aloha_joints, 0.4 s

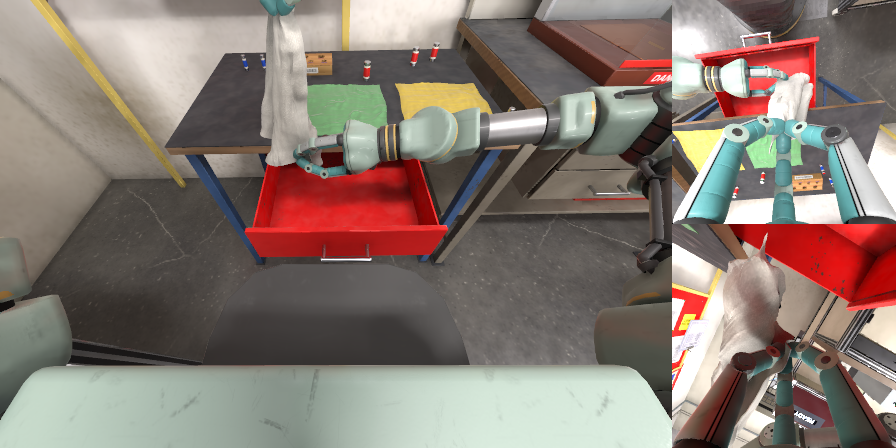R joints 100 38 -109 118 -37 2 36, 469 50 890, 16 95 -27, -99 17 0, 1, tips 0 -6 148, 8 6 149, -7 6 148. L joints 131 12 -94 60 -114 146 109, 489 53 1109, 0 0 -100, -39 92 0, 1, tips 0 8 144, 8 -2 143, -8 -5 144. Torso joints 163. Base. Head 0 55. Camera 98 -18 1189, 57 1 -82, 0 -100 -1
[2.283, 0.204, -1.644, 1.055, -1.990, 2.548, 1.903, 0.01, 0.000, 0.008, 0.144, 0.008, -0.002, 0.143, -0.008, -0.005, 0.144, 1.739, 0.657, -1.904, 2.051, -0.652, 0.043, 0.630, 0.00, 0.000, -0.006, 0.148, 0.008, 0.006, 0.149, -0.007, 0.006, 0.148, 0.163, 0.000, 0.000, 0.000, -0.002, 0.961]

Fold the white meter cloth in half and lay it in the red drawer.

[2.233, 0.295, -1.562, 1.223, -2.014, 2.523, 2.138, 0.00, 0.000, -0.002, 0.138, -0.005, 0.004, 0.135, 0.006, 0.004, 0.134, 2.012, 0.673, -2.103, 2.042, -0.690, 0.283, 0.663, 0.12, 0.000, 0.014, 0.137, -0.015, -0.009, 0.132, 0.015, -0.009, 0.132, 0.163, 0.000, 0.000, 0.000, -0.001, 0.961]
